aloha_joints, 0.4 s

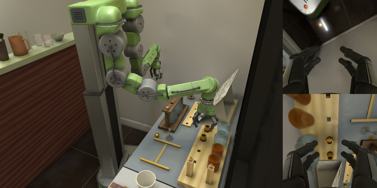R joints -4 0 48 55 134 129 -25, 533 -166 121, -1 1 -100, -95 30 1, 62, tips 19 -39 147, 18 39 147, -18 39 147, -18 -39 147. L joints 75 -6 13 99 130 135 7, 169 529 64, 0 0 -100, -68 74 0, 51, tips 19 34 146, 18 -34 146, -18 -34 146, -18 33 146. Torso joints 743. Base. Camera 410 -1109 878, -20 84 -51, 98 19 -6
[1.312, -0.107, 0.230, 1.729, 2.271, 2.349, 0.128, 0.41, 0.019, 0.034, 0.146, 0.018, -0.034, 0.146, -0.018, -0.034, 0.146, -0.018, 0.033, 0.146, -0.064, -0.003, 0.838, 0.954, 2.343, 2.250, -0.436, 0.49, 0.019, -0.039, 0.147, 0.018, 0.039, 0.147, -0.018, 0.039, 0.147, -0.018, -0.039, 0.147, 0.743, 0.000, 0.000, 0.000]

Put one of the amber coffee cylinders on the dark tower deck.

[1.312, -0.108, 0.230, 1.730, 2.270, 2.349, 0.127, 0.41, 0.019, 0.033, 0.146, 0.018, -0.033, 0.146, -0.018, -0.034, 0.146, -0.018, 0.034, 0.146, 0.100, 0.252, 0.664, 0.779, 2.433, 2.091, -0.504, 0.49, 0.019, -0.039, 0.147, 0.018, 0.039, 0.147, -0.018, 0.039, 0.147, -0.018, -0.039, 0.147, 0.743, 0.000, 0.000, 0.000]
